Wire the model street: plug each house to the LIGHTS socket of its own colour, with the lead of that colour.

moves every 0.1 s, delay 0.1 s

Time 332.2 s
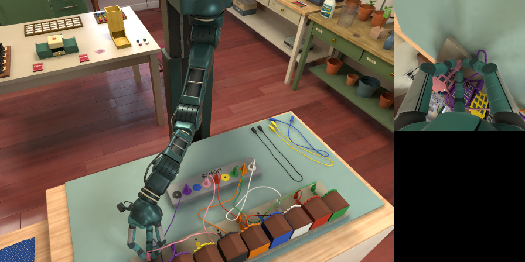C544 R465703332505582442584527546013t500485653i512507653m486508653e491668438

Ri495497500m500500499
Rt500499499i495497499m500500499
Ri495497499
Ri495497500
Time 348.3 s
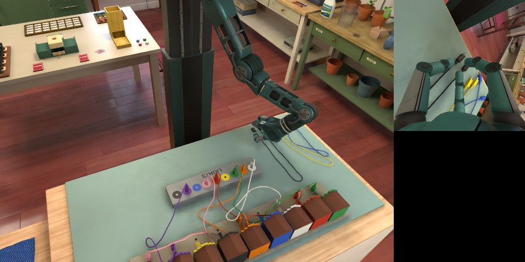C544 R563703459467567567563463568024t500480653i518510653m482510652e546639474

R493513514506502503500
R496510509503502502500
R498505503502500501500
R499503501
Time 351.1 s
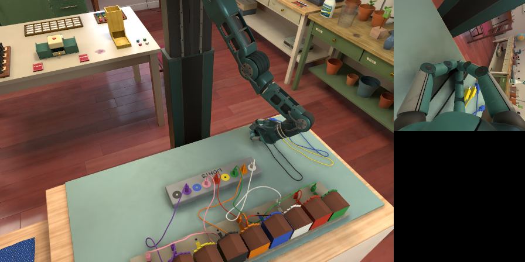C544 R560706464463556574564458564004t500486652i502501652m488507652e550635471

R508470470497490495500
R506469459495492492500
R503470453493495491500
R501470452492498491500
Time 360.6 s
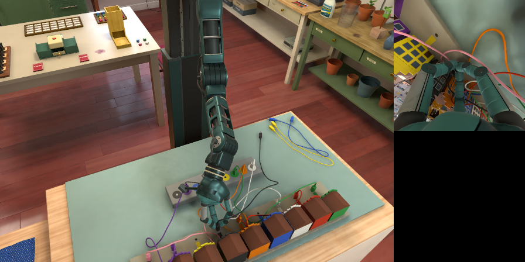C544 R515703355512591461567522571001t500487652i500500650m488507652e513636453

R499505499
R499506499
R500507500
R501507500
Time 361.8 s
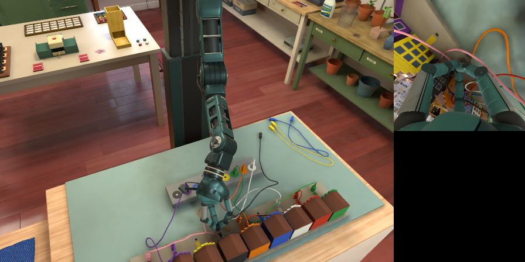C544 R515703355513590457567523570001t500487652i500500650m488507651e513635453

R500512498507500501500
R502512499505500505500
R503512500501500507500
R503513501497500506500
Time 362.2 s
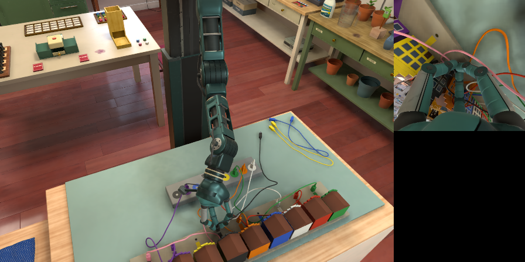C544 R515703354511592462567521571001t500487652i500500650m488507651e513632449

R501510501498500501500
R499509500501500496500
R499509499
hold
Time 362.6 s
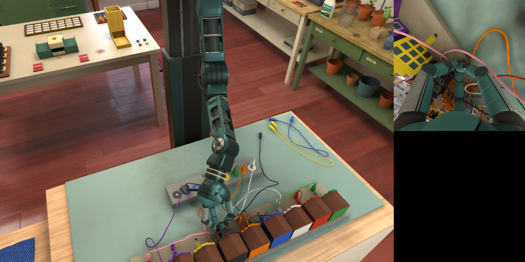C544 R515704355511591460567523571001t500488652i500500650m488507651e514633451

hold
R500503500
R500499500
R500498500501501499500
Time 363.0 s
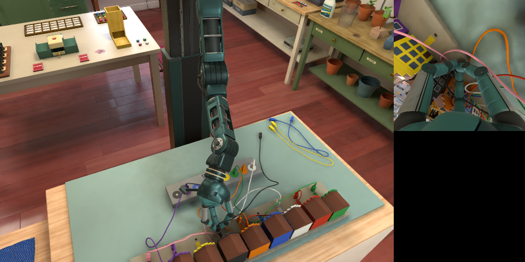C544 R515704355511591461567522571001t500487652i500500650m488507652e513634451

hold
hold
Rt500512494i487493491m516491491
Rt500514492i485492489m518490489
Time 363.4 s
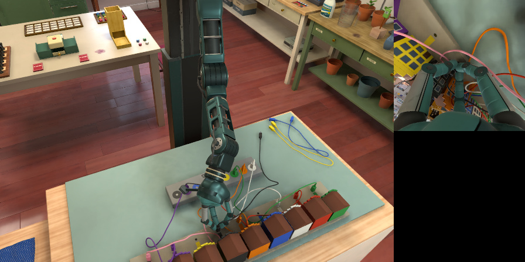C544 R515704355512591461568521571001t500487652i500500650m488507652e513635452

Rt500512493i488493491m516491490
R500500500t500505497i500500497m507496495
Rt500496499i513507501m498501499
Rt500493500i517510502m494503500
R499498500t500493501i517510503m494503501
R499497500i510506502m495503501
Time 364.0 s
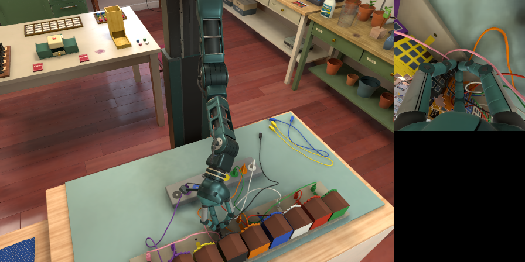C544 R515704355512591461568521571012t500483651i508505650m486508651e513635452

R500497501t500499501i504502501m498501501
hold
R500499500
hold
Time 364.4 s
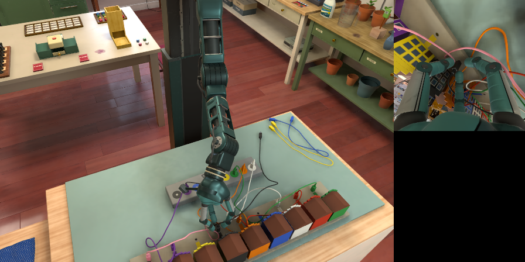C544 R515703355512591461568521571025t500479653i518510652m482511653e513635453

hold
hold
R500494503
R499487506
R498475508499501500500
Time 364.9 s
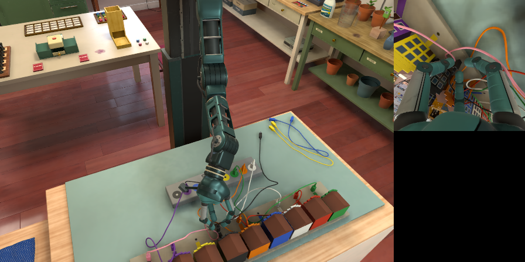C544 R515701355512591461568521571025t500480653i518510652m482510653e513636453

R498463507499503500500
R498455507498504499500
R497452509498504499500
R491455516497504499500
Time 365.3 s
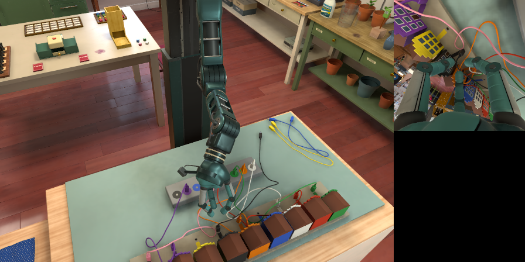C544 R514685358511590458571523567025t500480653i518510652m482510653e513640459

R485460523496504499500
R478472532496505499500
R472482537495505499500
R469493539495504499500
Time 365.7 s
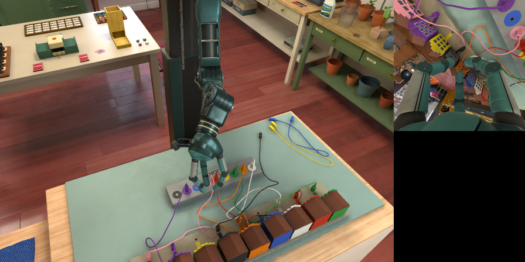C544 R507670369509587452575525561025t500480653i518510652m482510653e511646467

R468499540495504499500
R469502539496504499500
R471502535496504499500
R479501526
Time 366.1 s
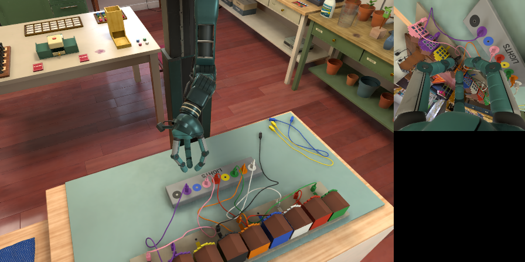C544 R493669385508584446579528555025t500480653i518510652m482510653e506653484

R487500516
R494500507500500500500
hold
hold
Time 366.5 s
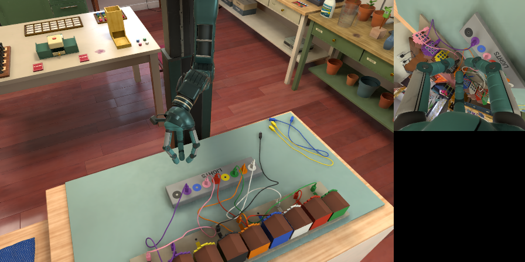C544 R488669391507583444580529553025t500480653i518510652m482510653e505655492

hold
hold
B500500503
B499500509
B499500517
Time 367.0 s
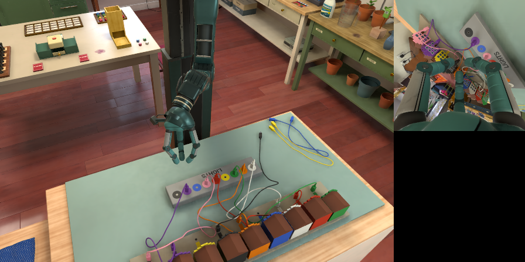C544 R488669391507583444580529553025t500480653i518510652m482510653e505655492

B499500525
B499500532
R501500500 B498500538
B497500543
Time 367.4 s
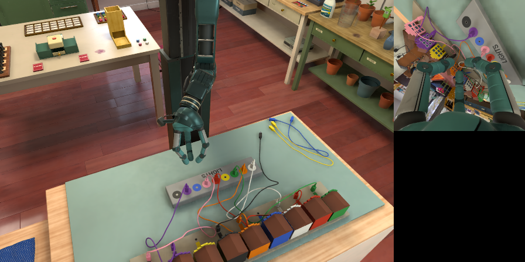C544 R497669391511583445576528558025t500480653i518510652m482510653e507655493

B497500549
B497500555
R501499500 B497500560
B497500565
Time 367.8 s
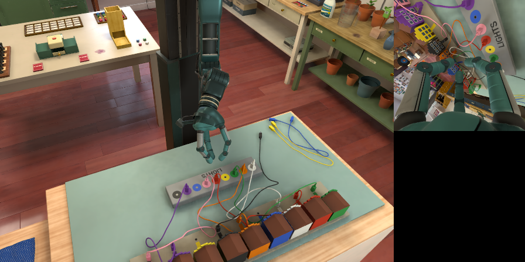C544 R516669393519583447567528568025t500480653i518510652m482510653e512655495

R501500500 B496500570
B496500575
B496500578
B496500580
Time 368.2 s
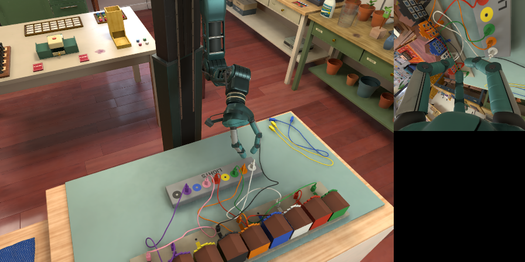C544 R542669401529583452552528581025t500480653i518510652m482510653e517655500

B495500583
B495500586
B495500587
B495500587
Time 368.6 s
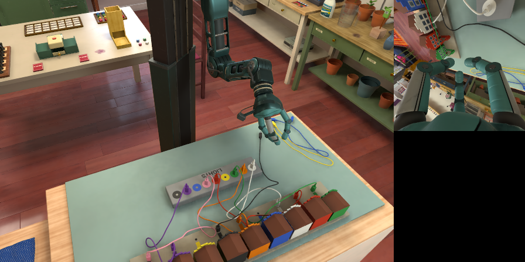C544 R570669417540583460531528591025t500480653i518510652m482510653e523655507

B495500588
B495500588
B495500587
B495500586
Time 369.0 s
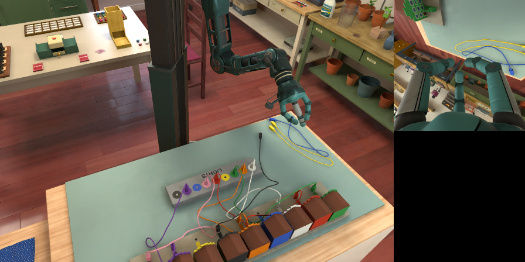C544 R595669440548583472507529596025t500480653i518510652m482510653e526655515

B496500583
B496500581
B496500578
B495500574
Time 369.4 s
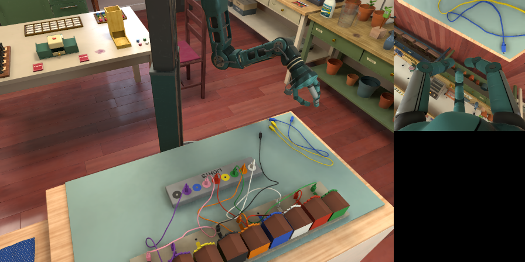C544 R613669468554583484484529594025t500480653i518510652m482510653e528655523

B496500570
B496500565
B497500560
B497500554
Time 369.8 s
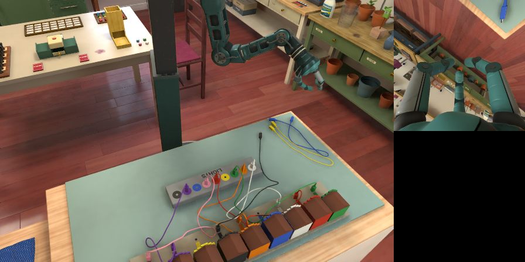C544 R622669494556583496465529589025t500480653i518510652m482510653e527655531

B497500548
R500500499 B497500542
B498500537
B498500530
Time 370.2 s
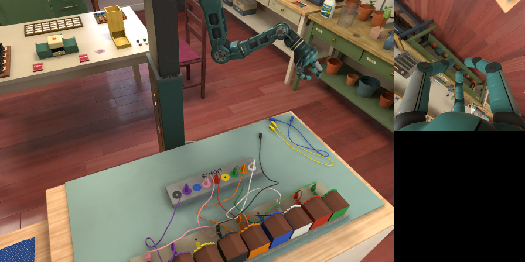C544 R625669513556583504452529583025t500480653i518510652m482510653e526655536

B498500523
B499500515
R500500499 B500500508
B503500502
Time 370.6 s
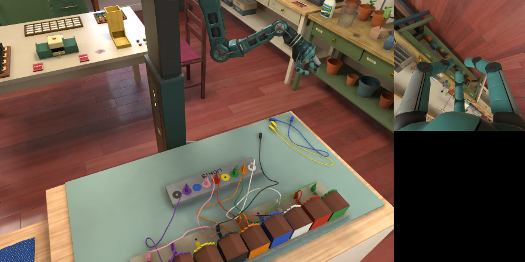C544 R625669522556583508446529579025t500480653i518510652m482510653e525655538

B512500500
B527500499
B542500498
B553500497
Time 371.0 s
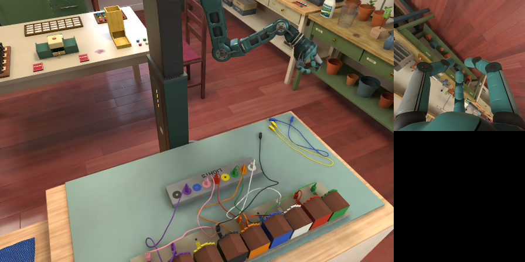C544 R629668525556582509446529579025t500480653i518510652m482510653e529655541

B559500497
B560500497
B556500498
B547500499
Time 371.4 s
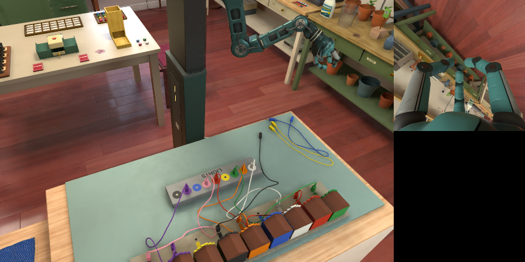C544 R652669535555583508446528579025t500480653i518510652m482510653e551655550

B536500499
B522500499
hold
B501500496
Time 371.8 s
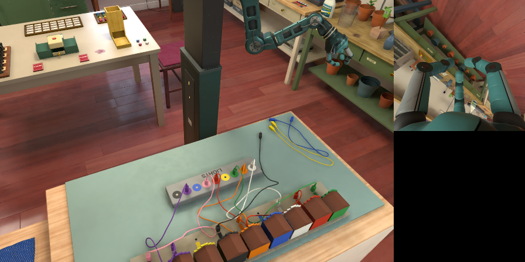C544 R667670541555583508446528579025t500480653i518510652m482510653e566655557

B499500490
B500500483
B501500476
R502501500 B502500468
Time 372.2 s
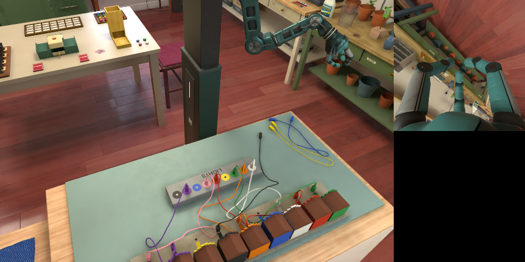C544 R665669536556583506449529581025t500480653i518510652m482510653e566655556

B503500461
B503500455
B503500449
B503500443
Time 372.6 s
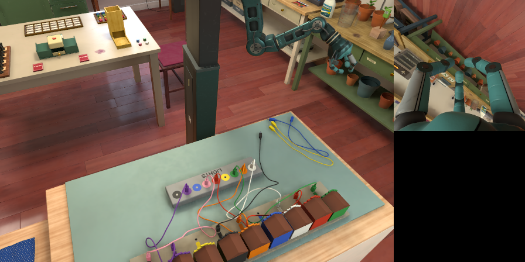C544 R665669522556583500458529586025t500480653i518510652m482510653e567655552

R500500499 B503499438
B503499434
B504499429
B504499425
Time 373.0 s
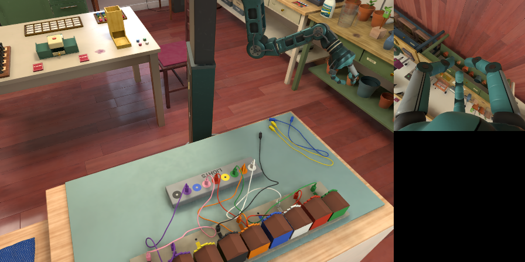C544 R659669499555583490474528592025t500480653i518510652m482510653e568655546

B504499421
R500500500500501500500 B504499419
B505499417
R500500500 B505499415
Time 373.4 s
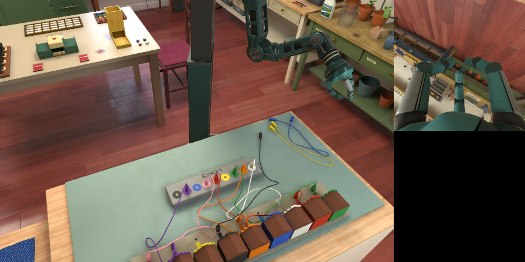C544 R645669471551583478496528596025t500480653i518510652m482510653e568655538

B505499414
B504499413
B504499413
B504499413
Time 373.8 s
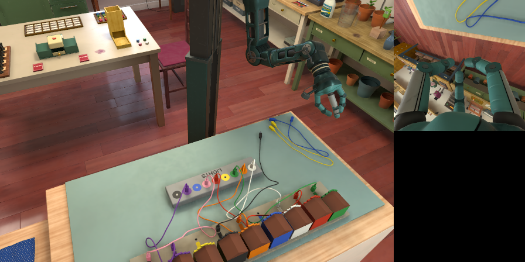C544 R624669445544583465520528594025t500480653i518510652m482510653e565655529

B505499414
B504499416
B504499418
B504499420
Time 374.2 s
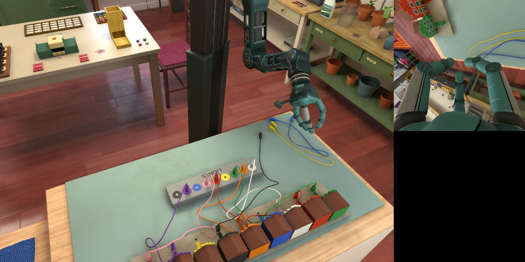C544 R596669426534583455543528586025t500480653i518510652m482510653e561655521

B504499424
B503499428
B503499432
B503499436
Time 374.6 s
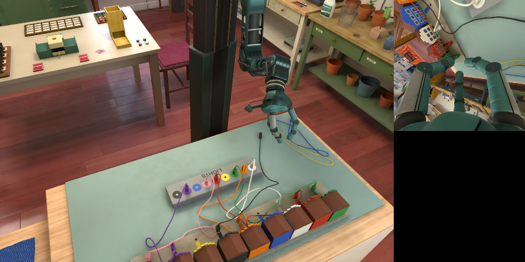C544 R568669415523583449561528574025t500480653i518510652m482510653e555655516

B503499442
R501500500 B502499447
B502499453
B502499459
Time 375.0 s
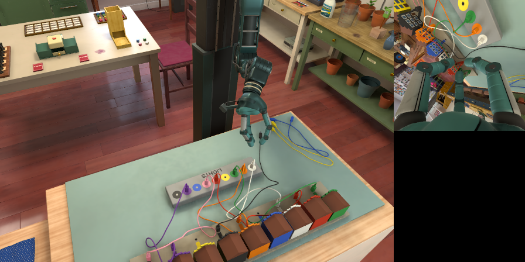C544 R545669410514583446573528562025t500480653i518510652m482510653e550655512

B502499465
B501499472
R501500500500499500500 B500499479
B500499486
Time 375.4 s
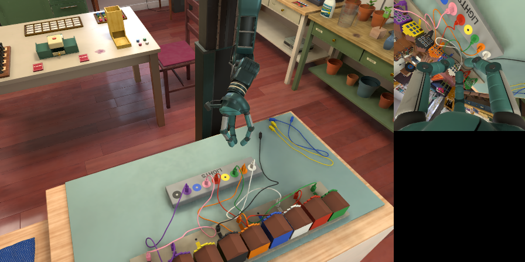C544 R531669410508583445579528554025t500480653i518510652m482510653e546655511

R501499501 B500499492
hold
hold
R501500501 B500500500
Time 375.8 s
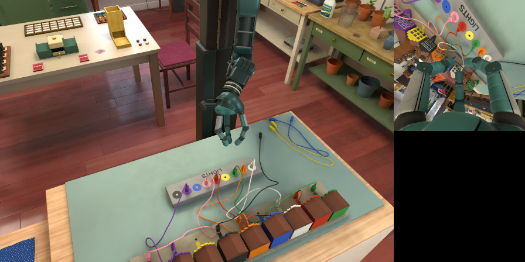C544 R527669410507583444580528552025t500480653i518510652m482510653e545655510

R504501506502500500500
R509502513505501500500
R515504520513502499500
R520507524521503499500
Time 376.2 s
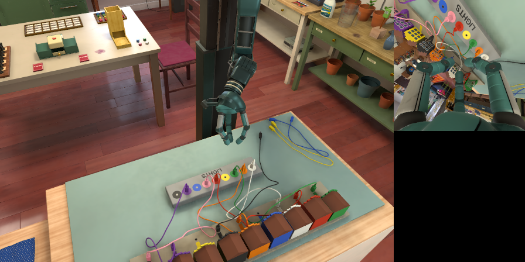C544 R529669413507585447581527553025t500480653i518510652m482510653e546655511

R526512524527503499500
R529518524530503499500
R531522523531503499500
R531525521532503499500
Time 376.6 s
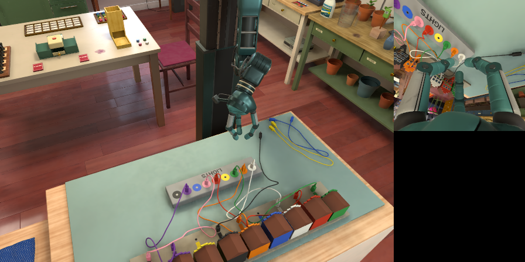C544 R539675424506598479583507555025t500480653i518510652m482510653e548653503

R531527520532503499500
R530529519531503500500
R530531518530503500500
R529531517529503501500
